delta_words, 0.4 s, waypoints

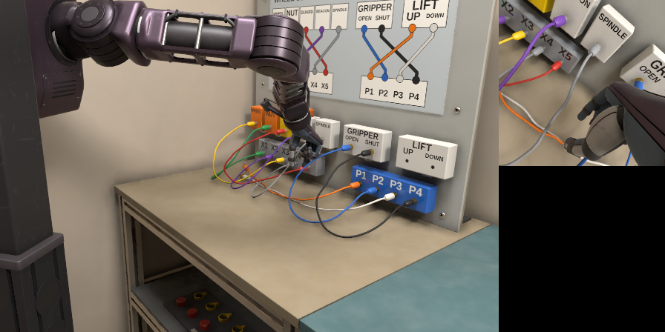R 129 299 1062, -17 98 0, 78 14 61, 17, tips 13 19 104, 13 60 105, 5 37 62, -8 34 56, -18 32 50. Base. Camera 408, 0 28 96, 100 -1 0

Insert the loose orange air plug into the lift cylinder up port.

R left 8 down 59 near 1 tipnear 6 ccw 4 tipright 6t500500500i500500500m500500500r500500500l501500499 B500500500
